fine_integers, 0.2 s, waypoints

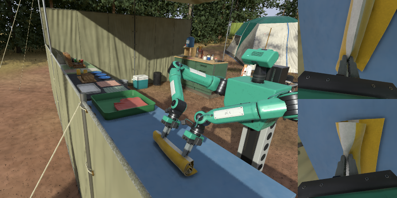R 698 -133 84, 47 0 -88, -88 1 -47, 8. L 703 63 84, 48 2 -88, -88 1 -48, 5. Base. Camera 1278 626 670, -49 -80 -34, -86 51 3
69781,-13345,8364,-19424,19524,-4788,771,70331,6266,8409,-19318,19437,-4728,548,0,0,0

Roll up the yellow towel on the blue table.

68756,-13465,8351,-18531,18604,-6077,555,69359,6305,8328,-18413,18512,-5951,422,-16,19,0
